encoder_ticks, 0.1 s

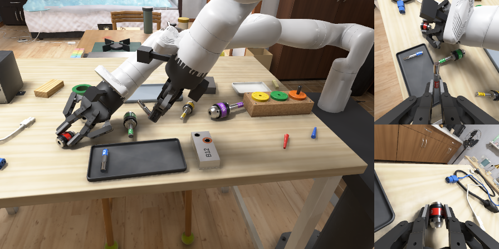R joints 19 84 -7 11 -26 32 74, 951 89 30, 66 55 -51, 75 -44 50, 29. L joints 14 40 -7 70 6 41 -7, 742 112 111, 46 -16 -87, -25 -97 5, 9. Camera 708 609 413, -5 -83 -56, -100 3 5
2267,2999,1971,2176,1752,2409,2890,29,2204,2505,1970,2846,2114,2511,1964,9

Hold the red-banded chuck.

2267,3000,1972,2174,1753,2411,2889,0,2216,2494,1957,2876,2199,2463,2097,0
